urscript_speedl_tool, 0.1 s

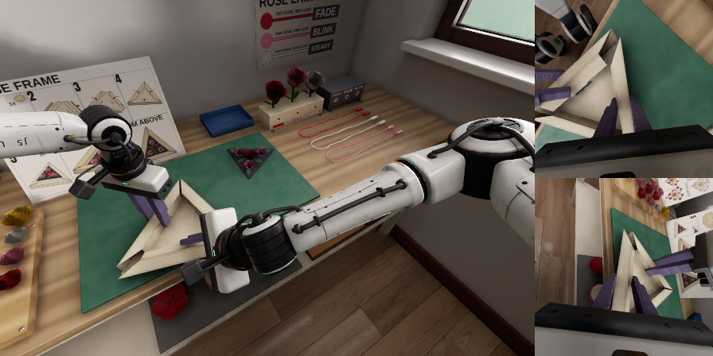R -165 470 238, -65 70 30, -22 -56 80, 36. L -262 479 329, 0 100 0, -97 0 25, 28. Base. Head -6 46. Camera 1273, 0 72 70, 100 0 0

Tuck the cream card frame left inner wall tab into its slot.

speedl(in_tool([0.000, 0.001, 0.000, 0.04, 0.03, -0.01]), a=5) # right
rq_move(187) # right
speedl(in_tool([0.000, 0.000, 0.000, 0.00, 0.00, 0.00]), a=5) # left
rq_move(206) # left
set_base([0.000, 0.000, 0.00])
set_head([0.00, 0.00])
